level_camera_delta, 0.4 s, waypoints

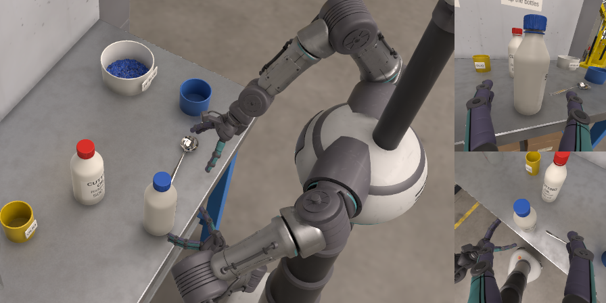R 89 1079 780, -52 84 -16, -28 0 96, 83, tips 0 -50 96, 8 49 97, -8 49 97. L 74 1233 685, -76 7 65, 65 0 76, 83, tips 0 50 96, 8 -49 97, -8 -49 97. Camera 1335, 11 81 58, 99 -13 0

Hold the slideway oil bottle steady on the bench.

R495505497509486493500 L490502509500500500500
